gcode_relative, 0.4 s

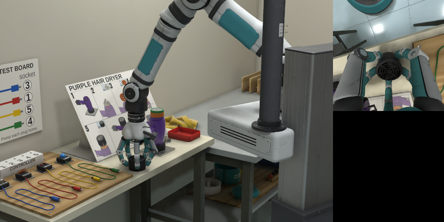R 520 241 26, 0 0 -100, 76 65 0, 58, tips 0 -37 146, 36 -13 146, 22 31 145, -21 30 146, -34 -11 145. Camera -1032 1162 706, 80 -54 -27, -56 -83 0

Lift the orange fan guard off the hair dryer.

G91 G1 X-1.1 Y-0.1 Z0.8 A0.0 B0.0 C0.0 S69.3
M100 (thumb) 0.0 -5.8 -0.1
M100 (index) 4.4 -1.2 0.4
M100 (middle) 3.0 4.1 0.9
M100 (ring) -2.5 3.4 1.0
M100 (little) -5.2 -1.5 1.0
